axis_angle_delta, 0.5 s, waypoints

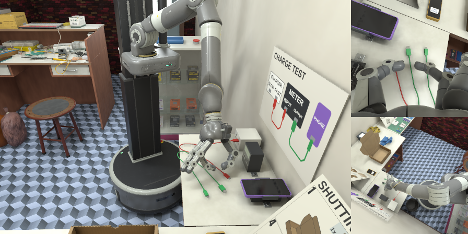R 775 11 53, 59 -20 -78, -17 -98 12, 22, tips 0 -23 157, 30 125 157, 0 22 160, -30 125 157. Base. Camera 1256 -398 644, -77 37 -52, 44 90 0

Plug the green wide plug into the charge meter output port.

position: 3.5 -1.1 -4.1; gripper: 2.2; thumb: 0.0 0.0 0.0; index: 0.0 -0.1 0.1; middle: 0.0 0.1 0.0; ring: 0.0 0.0 0.0
base: 0.0 0.0 0.0
